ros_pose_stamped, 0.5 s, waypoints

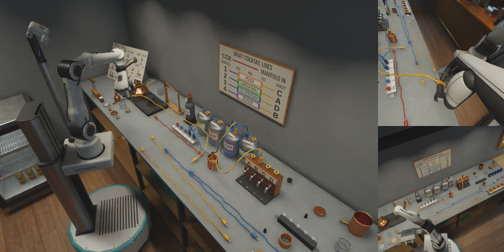R 377 278 1126, 32 8 -95, -33 -93 -19, 1, tips 25 50 154, 26 82 156, 9 64 89, -14 62 79, -32 60 72. Base. Camera 480 -1312 2029, 13 78 -61, 98 -21 -6
pose: {position: {x: 0.3773, y: 0.2779, z: 1.1256}, orientation: {x: -0.970, y: 0.178, z: -0.151, w: 0.068}}
gripper: {position: 0.0014}
thumb: {thumb_x: 0.0253, thumb_y: 0.0502, thumb_z: 0.1537}
index: {index_x: 0.0256, index_y: 0.0820, index_z: 0.1560}
middle: {middle_x: 0.0092, middle_y: 0.0638, middle_z: 0.0892}
ring: {ring_x: -0.0144, ring_y: 0.0617, ring_z: 0.0790}
little: {little_x: -0.0316, little_y: 0.0596, little_z: 0.0715}
base: {forward: 0.0000, left: 0.0000, turn_left: 0.000}

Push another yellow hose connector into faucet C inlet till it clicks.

pose: {position: {x: 0.3281, y: 0.4135, z: 0.9884}, orientation: {x: -0.964, y: 0.245, z: -0.093, w: 0.050}}
gripper: {position: 0.0000}
thumb: {thumb_x: 0.0273, thumb_y: 0.0712, thumb_z: 0.1437}
index: {index_x: 0.0303, index_y: 0.0601, index_z: 0.1429}
middle: {middle_x: 0.0091, middle_y: 0.0638, middle_z: 0.0892}
ring: {ring_x: -0.0145, ring_y: 0.0619, ring_z: 0.0788}
little: {little_x: -0.0310, little_y: 0.0595, little_z: 0.0716}
base: {forward: -0.0001, left: 0.0000, turn_left: 0.000}
